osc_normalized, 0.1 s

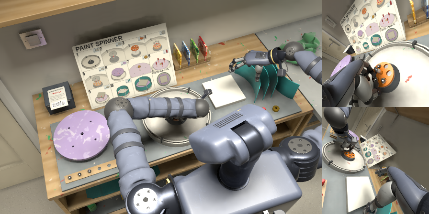R 541 -322 178, 15 20 -97, 57 78 25, 96, tips 15 -12 123, 24 105 124, 6 106 125, -10 40 66, -21 39 60. L 504 -3 50, 6 5 -100, -80 -60 -8, 4, tips 18 -33 107, 19 -59 108, 7 -44 65, -10 -42 58, -21 -41 53. Base. Camera -208 246 1199, 56 -15 -82, -30 -95 -3

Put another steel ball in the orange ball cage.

[0.000, 0.000, 0.000, 0.000, 0.000, 0.000, -1.00, 0.000, 0.000, 0.000, 0.000, 0.000, 0.000, 0.000, 0.000, 0.000, 0.000, 0.000, 0.000, 0.000, 0.000, 0.000, 0.000, 0.000, 0.000, 0.000, 0.000, 0.000, 0.88, 0.000, 0.012, 0.000, -0.001, -0.013, 0.001, 0.000, 0.000, 0.000, 0.000, 0.000, 0.000, 0.000, 0.000, 0.000, 0.000, 0.000, 0.000]
